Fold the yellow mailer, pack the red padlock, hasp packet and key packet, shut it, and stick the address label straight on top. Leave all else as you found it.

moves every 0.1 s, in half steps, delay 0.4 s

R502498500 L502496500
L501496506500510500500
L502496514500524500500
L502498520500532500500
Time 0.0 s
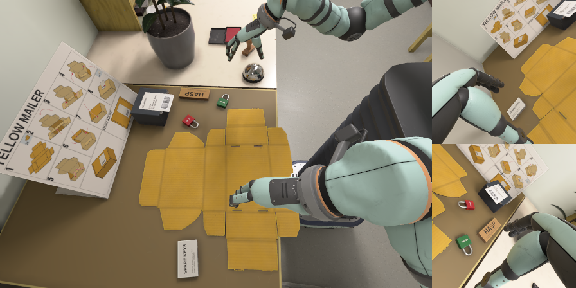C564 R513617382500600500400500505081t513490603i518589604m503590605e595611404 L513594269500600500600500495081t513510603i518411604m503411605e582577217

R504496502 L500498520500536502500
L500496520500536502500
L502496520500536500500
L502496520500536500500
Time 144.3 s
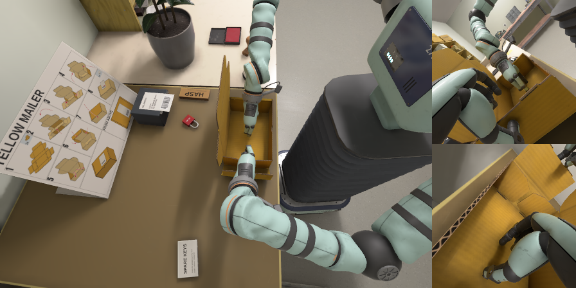C564 R517665345500600500473500404026t512510605i514560605m505536561e538588430 L510638303503594534493535406030t513490591i513432591m505463562e570626247

L491518396477500501500t501500500
L490518400477500501500
L490516400479500502500
L493514407480500500500
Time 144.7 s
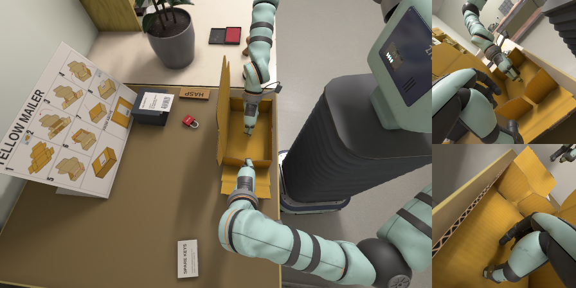C564 R517665345500600500473500404026t512510605i514560605m505536561e538588430 L508639288502597524493524403029t512489591i513432591m505463562e571623243

L496508442
L498502479494500501500
hold
L502498502
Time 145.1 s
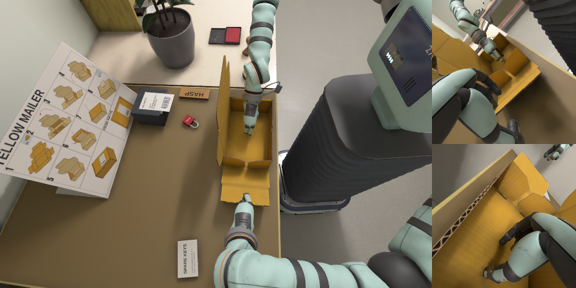C564 R517665345500600500473500404026t512510605i514560605m505536561e538588430 L506643265501600509493509401029t513489591i513432591m505463562e572616237

hold
Lt500501503i499497504
Lt501507509i499491510
Lt501514512i499484512
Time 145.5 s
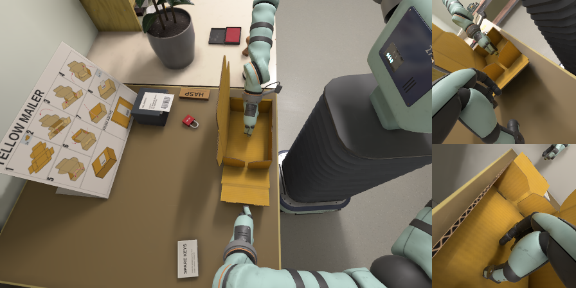C564 R517665345500600500473500404026t512510605i513560605m505536561e538588430 L506644260501600505493505400029t513489591i513432591m505463562e572613235

Lt499518509i501486508
Lt500514503i502490502
Lt499507500i501496500
hold
hold
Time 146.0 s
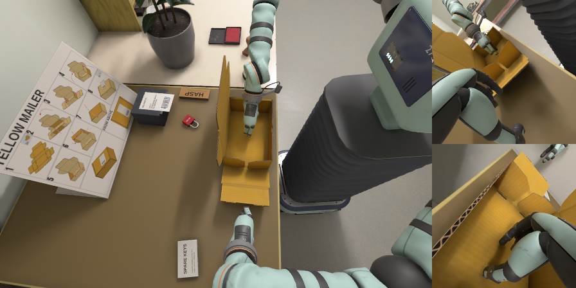C564 R517665345500600500473500404026t512510605i513560605m505536561e538588430 L506644260501600505493505400042t514496600i511421602m505463562e572613235

L501530496502500500500t500493501i500503501
L501560494506500499500t500487501i500508501
L503562517510500500500t500485501i500512501e503544527
L506550542515500499500t500488500i500510500
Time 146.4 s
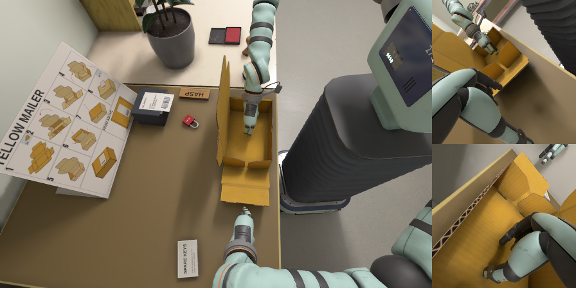C564 R517665345500600500473500404026t512510605i513560605m505536561e538588430 L506644260501600505493505400060t513510603i513412604m505463562e572613235

L509528557523500499500t500489500i500506499
L509510565529500500500t500494500i500507499
L509502567531500498500t500495500i500510500
L507502565533500497500t500497500i500505500
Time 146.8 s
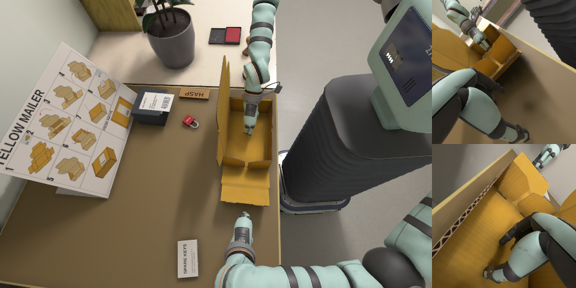C564 R517665345500600500473500404026t512510605i513560605m505536561e538588430 L506656263501599511493511401040t513496605i513423607m505463562e572619239

L505498546535500497500i500505500
L504492529535500499500t500501500i500502500
L504472531523500499500t501494499i501509499m500500499
L506454542510500500500t501485497i502516496m500500497
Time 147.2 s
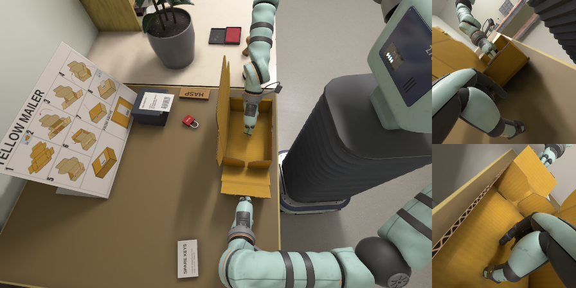C564 R517665345500600500473500404026t512510605i513560605m505536561e538588430 L508659277503595532493532406027t513488605i513433606m505463562e574627243

L506446548t500499500i500498500m500500501
L506448550m500500501
L505458554i498487502
L506466558i499491500
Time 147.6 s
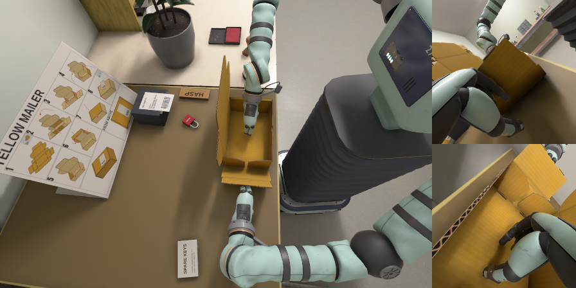C564 R517665345500600500473500404026t512510605i514560605m505536561e538588430 L509655286504586550493551414020t513484604i513441605m505463562e574631247

L507476565t500501500i499493500
L507488567e494520531
L508504561i499497500
L506520550498500500500i499499500
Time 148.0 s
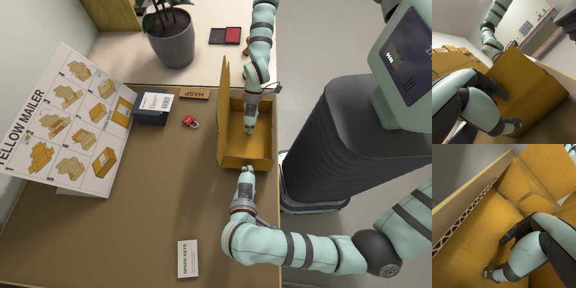C564 R517665345500600500473500404026t512510605i513560605m505536561e538588430 L510645297503586551493551414022t513485604i513437605m505464562e574631247

L503536533492500500500
L501542516482500500500i500499500
L500530508473500503500
L499516506467500503500t500495500i501505500
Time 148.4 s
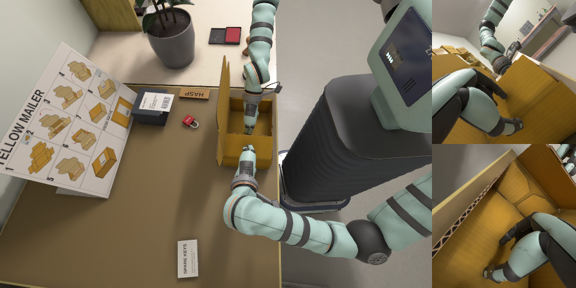C564 R517665345500600500473500404026t512510605i513560605m505536561e538588430 L511644310504586551493551414023t513485604i512434605m505464562e573635253

L500512508463500502500t500493499i501508499m500500498
L500510508465500503500
L501506504477500501500t501494499m500500498
Lm500500498
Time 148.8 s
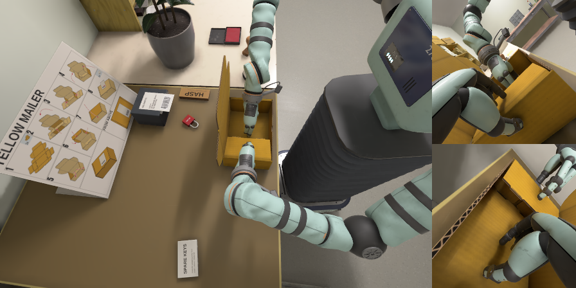C564 R517665345500600500473500404025t512510605i513560605m505536561e538588430 L511651314503593537493537407024t513485604i512433605m505464562e573636255

L500502502m500500498
Lt501494499i501504500m500500497
Lt501492499i501505500
L502502502498500500500t501491499i501506500
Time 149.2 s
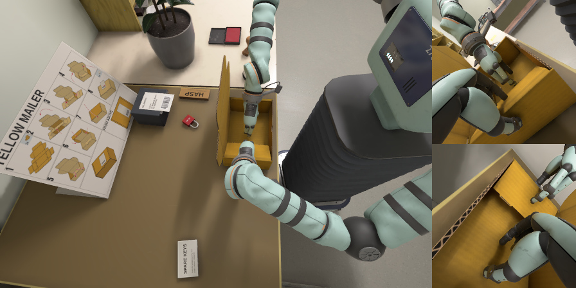C564 R517665345500600500473500404025t512511605i513560605m505536561e538588430 L511653314501599517492517402019t513482604i513437604m505463560e569632254

Lt501490498i501507499
L500504500498500500500t501489498i501508499m500500501
L501504496t501488498i501508499
L501502496502500500500t501488498i501509498
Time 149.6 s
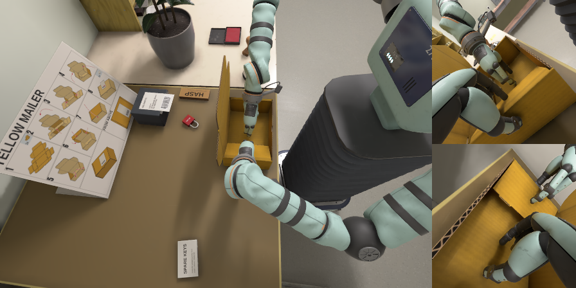C564 R517665345500600500473500404025t512510605i513560605m505536561e538588430 L511653314501599517492517402019t513482604i513438605m505463557e569632254

L501502496t501486497i501514497
L501502494t501485497i501515496m500500499
L501502494t502485497i502516496
L499502494502500500500t502486496i502517495
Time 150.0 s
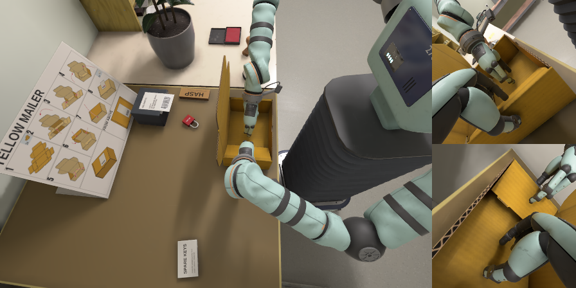C564 R517665345500600500473500404025t512511605i513560605m505536561e538588430 L511653313501599515493515401015t513479603i513439605m505463557e569632254

Lt502486496i502519495
L501500496502500498500t502485496i503521494
Lt502485495i503522493
Lt502484495i503522493m500499499
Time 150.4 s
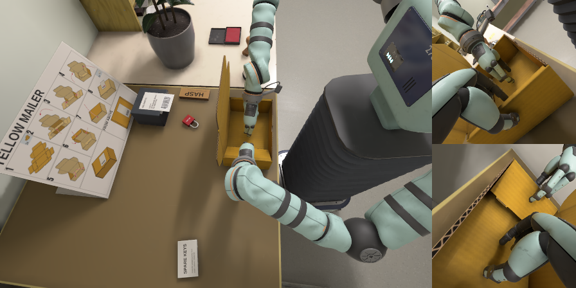C564 R517665345500600500473500404025t512511605i513560605m505536561e538588430 L511654312501599516492516402011t513475603i513440605m505463557e570632254

Lt502484494i503522492
Lt502483494
L502498500502500500500t503482494i504521492m500500499
L502496500506500501500t503482494i504522491
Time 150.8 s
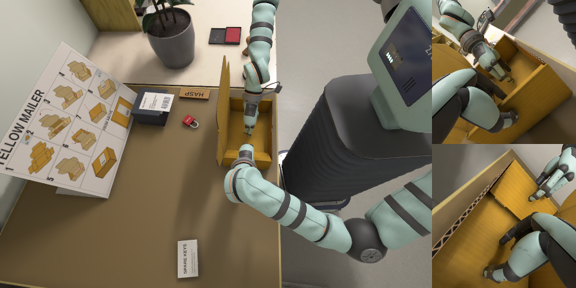C564 R517665345500600500473500404025t512511605i513560605m505536561e538588430 L511654312501599517493517402008t513473603i513442605m505463557e570632253

L502496500508500500500t503482493i503522490
L502496502508500500500t502481492i500521489
L504498503504500499500t501480491i496521489m500500499
L504498503498502500500
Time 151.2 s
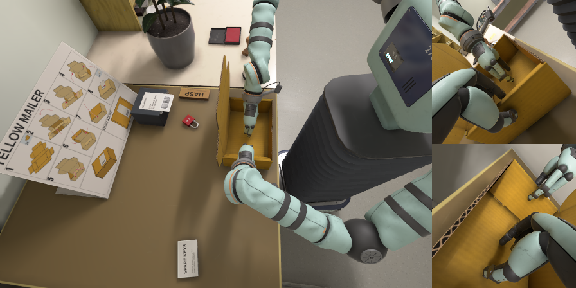C564 R517665345500600500473500404026t512510605i514560605m505536561e538588430 L511654311501598517493517402004t514471602i515446605m505463555e570632253

L501498504492502500500t502480491i500522489
L499498504490500500500t503479490i501523488
L499500504490500500500
L499500504489500502500t505474488i505527486m500499499
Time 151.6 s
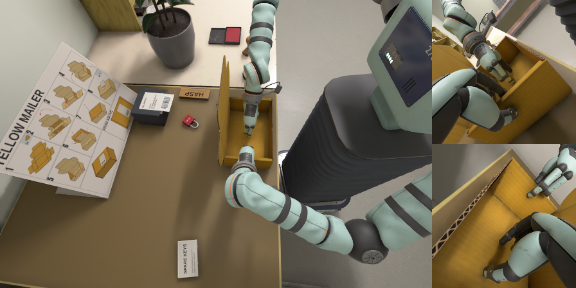C564 R517665344500600500473500404025t512511605i513560605m505536561e538588430 L511654311501598520493520402001t515469602i517448604m505463554e571633253

L500500502492500500500
Lt505473487
L500502502
hold
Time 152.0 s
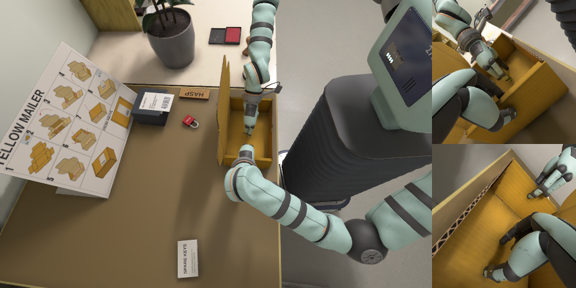C564 R517665345500600500473500404025t512511605i513561605m505536561e538588430 L511654311501599513492513401001t514469602i514449604m505463554e569631253

hold
L501506504498500500500t504479490i504520490
L501510506496500501500t504482492i503517492e501510513
L501514506494500501500t504484493i503515493
L501518504492500500500t503485494i502513494
L501522504490500500500t501486494
